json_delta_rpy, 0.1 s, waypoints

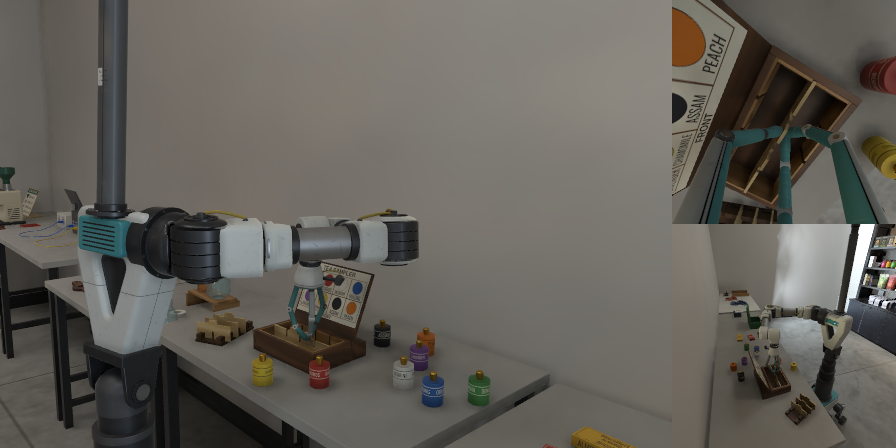R 521 -78 64, 4 8 -100, -98 19 -2, 1, tips 0 -8 199, 5 4 199, -4 4 199. Base. Camera -657 -987 610, 81 56 -16, 57 -82 1

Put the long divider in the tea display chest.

{"arm": {"position": {"x": 0.2, "y": -0.2, "z": -1.6}, "rotation": {"roll": -0.7, "pitch": 0.5, "yaw": 0.2}, "grip": 0.01, "thumb": {"thumb_x": 0.0, "thumb_y": -1.2, "thumb_z": 0.1}, "index": {"index_x": 1.1, "index_y": 0.6, "index_z": 0.1}, "middle": {"middle_x": -1.2, "middle_y": 0.2, "middle_z": 0.1}}, "base": {"forward": 0.2, "left": -0.4, "turn_left": 0.0}}
